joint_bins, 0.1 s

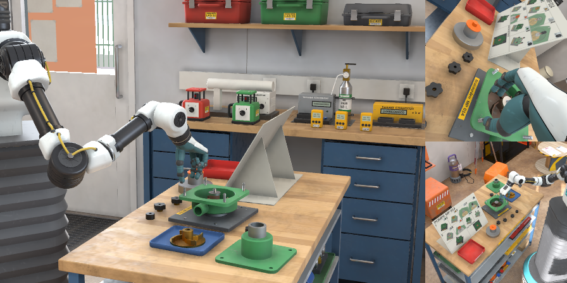R joints 5 41 116 51 -78 -8, 440 -340 130, -1 0 -100, 89 45 0, 47, tips 14 16 124, 24 78 125, 7 78 126, -10 41 66, -21 39 60. Torso joints 461. Base. Camera -380 -1958 615, 48 86 -20, 87 -49 1

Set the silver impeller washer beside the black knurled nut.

136 120 120 115 125 133 125 128 128 128 128 128 128 128 128 128 128 128 128 128 128 128 128 128 128 128
